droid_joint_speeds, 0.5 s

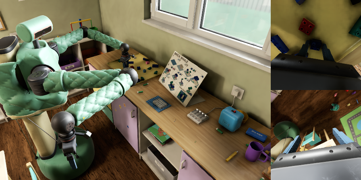R joints 94 13 78 123 81 97 43, 259 -763 959, 0 0 -100, 0 -100 0, 110. L joints 87 63 -97 110 85 -81 -1, 719 367 744, 0 0 -100, -75 -66 0, 43. Torso joints 509. Camera 420 -1374 1712, 18 79 -58, 97 -24 -3

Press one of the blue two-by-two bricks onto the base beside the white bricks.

[0.00, 0.00, 0.00, 0.00, 0.00, 0.00, 0.00, 0.00, 0.00, 0.00, 0.00, 0.00, 0.00, 0.00, 0.00, 1.00, 0.000]
